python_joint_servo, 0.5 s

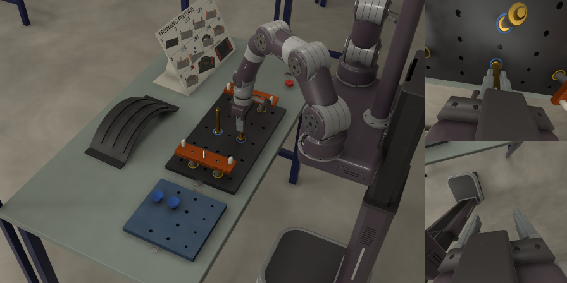R joints 87 -5 24 127 0 33 -87, 76 -442 301, 0 -1 -100, 0 -100 1, 74. L joints -32 40 42 75 1 24 32, 400 -29 88, -1 0 -100, 0 -100 0, 16. Torso joints 833. Base. Camera -126 1232 1320, 33 -64 -69, -89 -46 0
right.servo_j([1.511, -0.084, 0.427, 2.218, 0.002, 0.573, -1.510])
right.gripper.move(0.074)
left.servo_j([-0.566, 0.693, 0.738, 1.300, 0.016, 0.413, 0.555])
left.gripper.move(0.016)
torso.move(0.833)
base.move(0.000, 0.000, 0.000)

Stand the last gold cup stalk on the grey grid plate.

left.servo_j([-0.569, 0.714, 0.744, 1.290, 0.007, 0.394, 0.565])
left.gripper.move(0.038)
